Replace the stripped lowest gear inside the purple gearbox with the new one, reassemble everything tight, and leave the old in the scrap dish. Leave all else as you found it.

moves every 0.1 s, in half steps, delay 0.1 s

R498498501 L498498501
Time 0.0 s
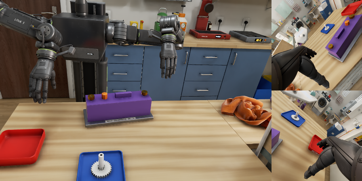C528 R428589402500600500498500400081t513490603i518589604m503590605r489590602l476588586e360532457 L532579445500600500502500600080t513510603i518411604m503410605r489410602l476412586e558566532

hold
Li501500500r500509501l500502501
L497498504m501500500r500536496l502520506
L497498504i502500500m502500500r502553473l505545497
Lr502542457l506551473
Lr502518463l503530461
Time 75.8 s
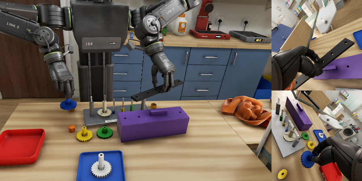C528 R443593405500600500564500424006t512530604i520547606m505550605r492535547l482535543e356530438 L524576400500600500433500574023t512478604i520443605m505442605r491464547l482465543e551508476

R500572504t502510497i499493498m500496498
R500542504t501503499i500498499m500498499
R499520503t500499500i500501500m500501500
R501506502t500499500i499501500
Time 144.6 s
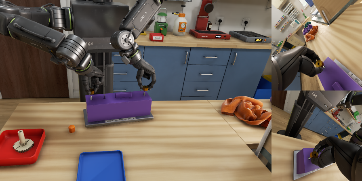C528 R464588410500600500541499591016t512525604i520555605m505553605r492535548l482535543e392531420 L514588426500600500401500487015t512474604i520445605m505448605r491465547l482465543e526497469

Rt502516495i499491498m500493497r499501499 Lt501487496i499508498m500505498
Rt502518494m500492497 Lt501488496
Rt502520493i498489496m500490496
Rt501519494i498489497r500501500
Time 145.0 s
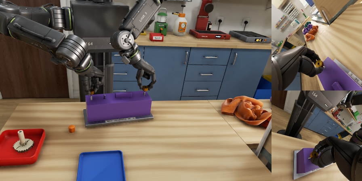C528 R464588410501600500541500591016t512525604i520555605m505552605r491536547l482535543e392531420 L514589426500600500401500487015t512474604i520444605m505448605r491464547l482465543e526498469

Rt501517494i499490497m500491497 Lt501487496
Rm500492497 Lt502485495i498510497m500506497
Rt501516495i499492497m500493497 Lt502484495
Rt501513496i498493498
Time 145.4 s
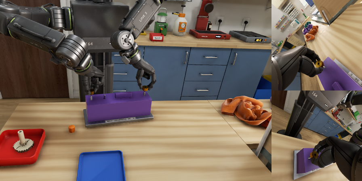C528 R464588410501600500541500591016t512525604i520554605m506552605r491536547l482535543e392531420 L514589426500600500401500487015t512474604i520445605m505448605r491464547l482465543e526498469

Rt501512497m499494498 Lt502483494m500507497
Ri499494498 Li499511496
Rt502512497
Lt502482494
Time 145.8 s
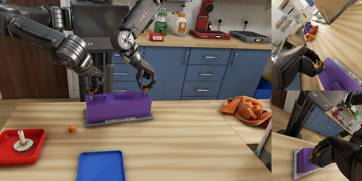C528 R464588410500600500541500591017t512524604i520554605m505552605r491536547l482535543e392531420 L514589426500600500401500487015t512474604i520445605m505448604r491464547l482465543e526498469

R499500503t502511497i499494499m500495498 Lt502481493m499508497
Rt501511497
hold
Rt501510497i499494498
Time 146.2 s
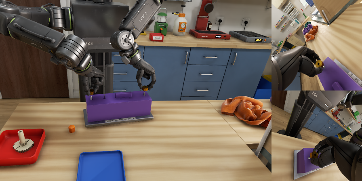C528 R464588410501600500541500591017t512524604i520555605m505552605r491536547l482535543e392531420 L514589426500600500401500487015t512474604i521445605m505448605r491464547l482465543e526498469

Rt500509497i499495498m500496498
Rt500508498 Lt503483494m500507498
Rt501510497
R501502502t502517495i499492498m500493497 L499502503
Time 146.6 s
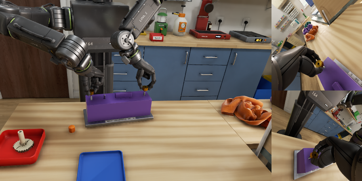C528 R464589410501600500541500591017t512524604i520554605m505552605r491536547l482535543e392531420 L514589426500600500401500487015t512474604i521445605m505448605r491464547l482465543e526498469

R504508503t502521493i499490497m500491496 L498508505t502485495i498510497m500506497
R505512504t502522493i498489497m500490496 L499512507
R503514505t502520493 L501516506t502486496i498509498m500505498
R502512503t502518494i498490497m500491497 Li498509497
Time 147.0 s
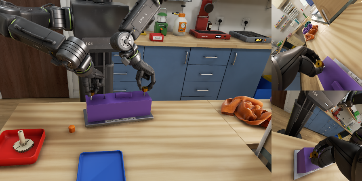C528 R464590410500600500541500591016t512525604i520555605m505552605r491536547l482535543e392532420 L513590426500600500401500487015t512474604i520445605m505448605r491464547l482465543e526498468

Rt502515495i499491497m500492497 L500508504i498510497
Rt501512497i499493498m500494498 Li499509497
Rt501510497i499494498m500495498
Rt501508498i499495499m500496498 Lt502487496m501504499
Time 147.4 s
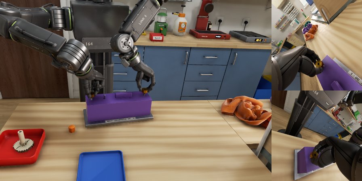C528 R464591410500600500541500591016t512524604i520554605m505552606r491536547l482535543e392533420 L513591426500600500401500487015t512475604i520445605m505448605r491464547l482465543e526499468

Rt501507498i499496499
Rm500497499 L501498502t501488496
Rt501509498m500496499 Li498508498
Rt501512497i499494498m500495498 Lt501489497
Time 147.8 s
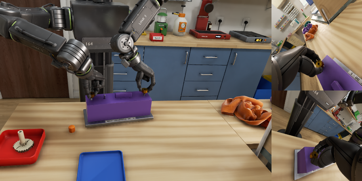C528 R464591410500600500541500591017t512524604i519555605m505553605r491536547l482535543e392533420 L513591426500600500401500487016t512475604i520445605m506448605r491464547l482465543e526499468

Rt501514496i499493498m500494497 Lt502487496m499505498
Rt501513497 L501500502t502486496
R499506503 L501508502i499509497
R499514503t501513496 L502516503
